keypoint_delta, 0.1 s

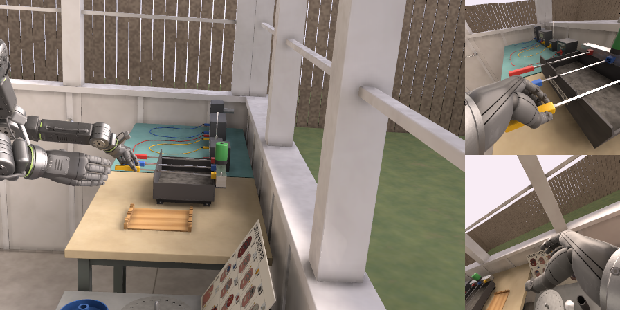R -273 356 1058, 21 34 92, 98 0 -22, 64, tips 13 1 105, 18 78 106, 3 78 105, -10 78 102, -23 79 90. L -313 638 1875, 55 84 1, 2 0 -100, 11, tips 12 -24 104, 20 -49 105, 3 -48 104, -9 -36 47, -18 -35 43. Base. Camera 753, 2 29 96, 100 -7 0

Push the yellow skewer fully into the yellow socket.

R500500500496500501505500499t500500500i500500500m500500500r500500500l500500500 L498508499504497513505497490t501475490i497514494m501511494r500500500l500500500 B500500500
